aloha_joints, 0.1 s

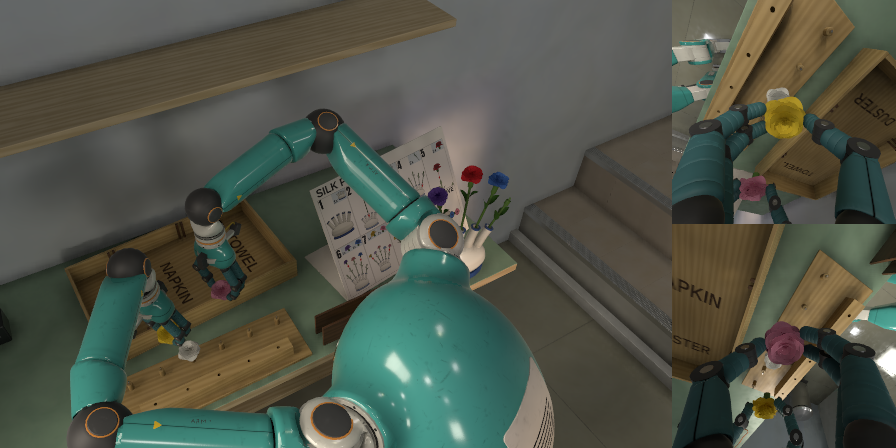R joints 142 48 -95 96 -62 81 74, 476 -18 173, 0 0 -100, -100 1 0, 37, tips 0 -28 145, 12 25 146, -12 28 146. L joints 124 65 -79 100 -71 84 63, 517 120 157, 1 -15 -99, 100 1 1, 38, tips 0 29 145, 12 -27 146, -12 -24 146. Torso joints 378. Base. Camera -126 594 1159, 33 -63 -70, -89 -45 -1
[2.164, 1.139, -1.382, 1.737, -1.235, 1.468, 1.092, 0.30, 0.000, 0.029, 0.145, 0.012, -0.027, 0.146, -0.012, -0.024, 0.146, 2.481, 0.830, -1.654, 1.674, -1.089, 1.417, 1.293, 0.30, 0.000, -0.028, 0.145, 0.012, 0.025, 0.146, -0.012, 0.028, 0.146, 0.378, 0.000, 0.000, 0.000]

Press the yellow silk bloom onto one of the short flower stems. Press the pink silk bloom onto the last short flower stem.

[2.189, 1.187, -1.298, 1.802, -1.138, 1.431, 1.152, 0.18, 0.000, 0.008, 0.138, 0.012, -0.011, 0.142, -0.012, -0.007, 0.141, 2.532, 0.925, -1.623, 1.643, -1.037, 1.532, 1.205, 0.18, 0.000, -0.005, 0.138, 0.012, 0.008, 0.142, -0.012, 0.011, 0.142, 0.378, 0.000, 0.000, 0.000]
